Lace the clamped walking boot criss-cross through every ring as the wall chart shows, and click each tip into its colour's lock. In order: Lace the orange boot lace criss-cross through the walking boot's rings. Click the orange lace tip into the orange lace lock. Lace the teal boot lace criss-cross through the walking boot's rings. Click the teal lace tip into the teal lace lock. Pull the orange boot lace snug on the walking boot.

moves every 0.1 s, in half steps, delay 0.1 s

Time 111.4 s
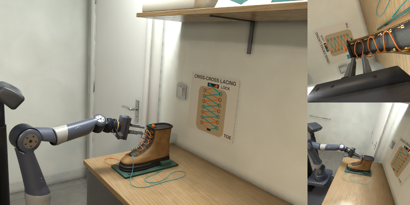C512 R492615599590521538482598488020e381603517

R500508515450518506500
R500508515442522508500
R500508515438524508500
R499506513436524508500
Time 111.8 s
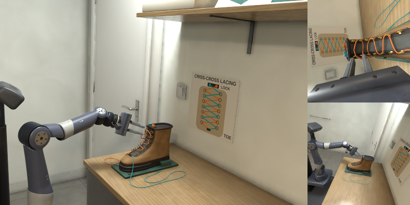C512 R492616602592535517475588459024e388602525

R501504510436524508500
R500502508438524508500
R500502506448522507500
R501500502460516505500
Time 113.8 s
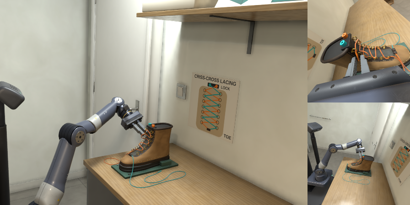C512 R495621605570549448431529434014e413614565

R499498498500500500486
hold
hold
hold
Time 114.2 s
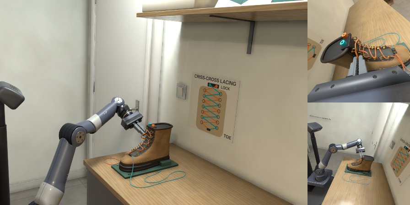C512 R495621605570549448431529434004e413614565

hold
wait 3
R496504501496496499500
R493510506493492498500
R487520506493488496500
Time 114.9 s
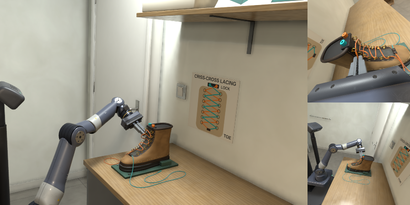C512 R495622605571548448431528433003e412614565

R487530504491488496500
R485536504491490496500
R485538504493490496500
R484538503493490496500
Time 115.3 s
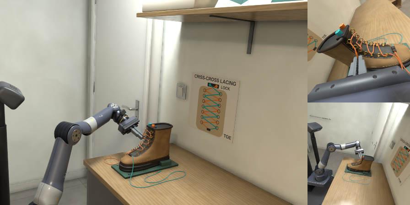C512 R492628607576543451438525426003e408612562

R486538502493490498500
R488538503493490498500
R490536501493490498500
R494536502493490498500
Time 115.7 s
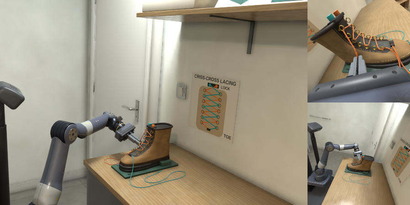C512 R489636608581538455445522419003e405610559

R497538503494492500500
R499534502494494502500
R502526501496496501524
hold
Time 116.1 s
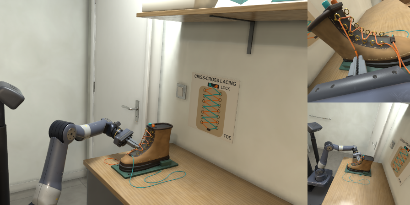C512 R489643608585532458451518415005e404609558

R500504500501498502500
hold
hold
R501498498
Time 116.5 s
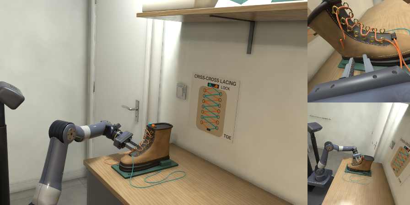C512 R489644608585533459452518414028e404609558

R503492497
R514458492
R523430487
R516448489
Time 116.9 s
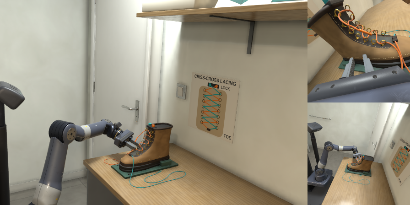C512 R491638607585533459452518414028e404609556

R505482496
hold
hold
hold
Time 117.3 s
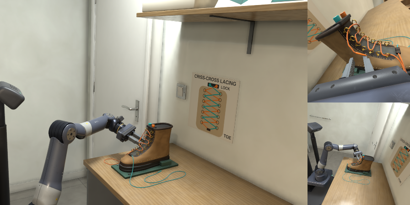C512 R493634607585533459452518414028e405609556

R499488490512500499494
R497474482526502497500
R497464476534502496500
R497462476539500497500
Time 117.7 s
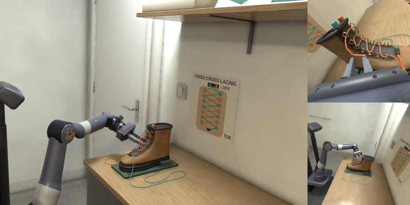C512 R492630605585536463452529418022e402607551

R499462473539500497500
R499466475536500496500
R500472479530500497500
R501478483522502498500
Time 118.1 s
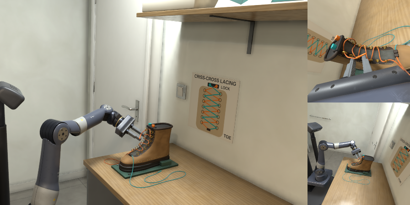C512 R492623599587543474453553429022e398604541

R502488491512502499500
hold
R499498498
hold
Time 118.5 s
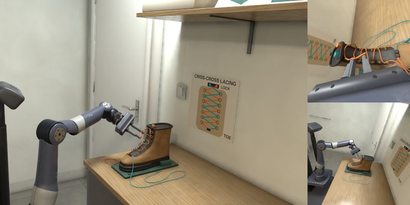C512 R492621598587544477453558434022e398604540

hold
hold
hold
R508498498500500500492
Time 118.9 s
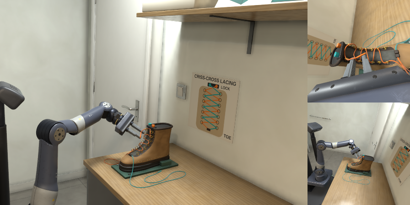C512 R492621598587544477453558434022e398604540

R514496498
R518496499
R522496496500500500500
R528496496
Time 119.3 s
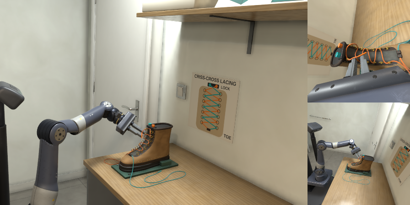C512 R493620598587544477453558434012e399604541

R532496495501500498489
R532498495
hold
hold
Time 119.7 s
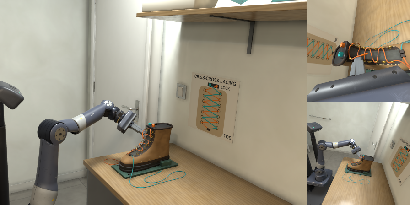C512 R494619600587545479454559434000e399604541

R527504486
R527504486498504499522
hold
hold
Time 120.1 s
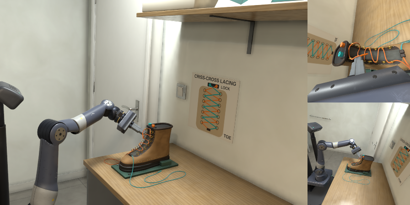C512 R494619600587546479453558434000e399604541

hold
hold
hold
hold
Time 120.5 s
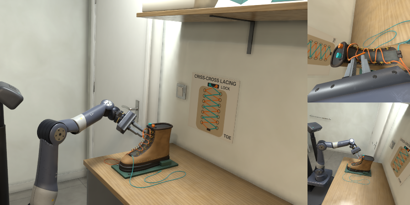C512 R493619598586547478452558434017e399604541

hold
hold
hold
hold
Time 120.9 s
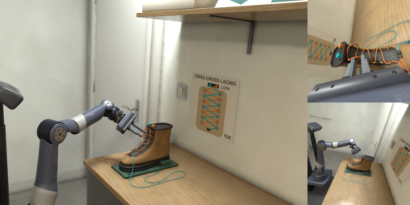C512 R493619598586546478452558434017e399604541

hold
hold
hold
hold
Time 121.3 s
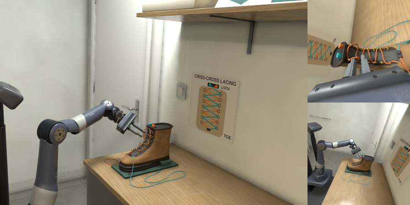C512 R493619598586546478452558434017e399604541

hold
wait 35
R528496496
R524494497
hold
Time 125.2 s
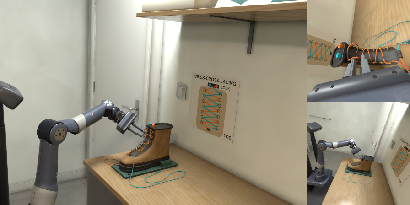C512 R493620598586546478452558434017e399604541

R524494497
hold
hold
R529492498500500494497
R531490499
